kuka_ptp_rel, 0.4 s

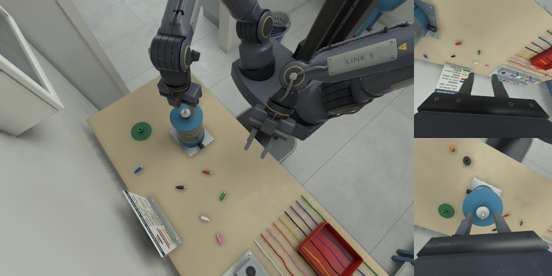R joints -10 34 22 83 -30 78 11, 482 -75 213, 0 0 -100, -48 88 0, 48. L joints -28 5 5 131 -69 52 97, 401 166 207, 60 23 -77, -36 93 0, 41. Torso joints 515. Base. Camera 619 238 746, -22 -33 -92, -79 62 -3

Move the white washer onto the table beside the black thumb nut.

R: PTP_REL {A1 0.37, A2 0.77, A3 -0.46, A4 1.46, A5 -0.47, A6 -2.22, A7 0.36}
